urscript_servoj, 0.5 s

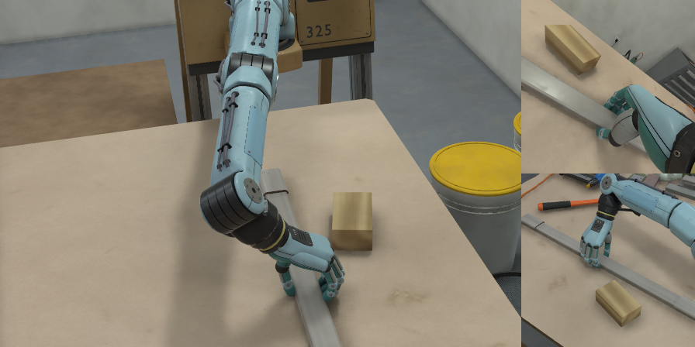R joints 12 85 -11 13 47 96 -103, 983 -131 16, -8 1 -100, 0 100 1, 37, tips 15 20 124, 21 71 125, 4 71 125, -13 71 122, -28 68 109. Torso joints 575. Camera 2052 -356 906, -84 13 -52, 18 98 -6
servoj([0.2136, 1.4861, -0.1969, 0.2198, 0.8141, 1.6823, -1.8051])
rq_move(158)
set_thumb([0.015, 0.020, 0.124])
set_index([0.021, 0.071, 0.125])
set_middle([0.004, 0.071, 0.125])
set_ring([-0.013, 0.071, 0.122])
set_little([-0.028, 0.068, 0.109])
set_torso([0.575])

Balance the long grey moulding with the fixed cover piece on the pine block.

servoj([0.2122, 1.3979, -0.1367, 0.3118, 0.7524, 1.6773, -1.8050])
rq_move(198)
set_thumb([0.018, 0.052, 0.114])
set_index([0.020, 0.053, 0.120])
set_middle([0.004, 0.061, 0.122])
set_ring([-0.012, 0.065, 0.120])
set_little([-0.028, 0.067, 0.109])
set_torso([0.572])
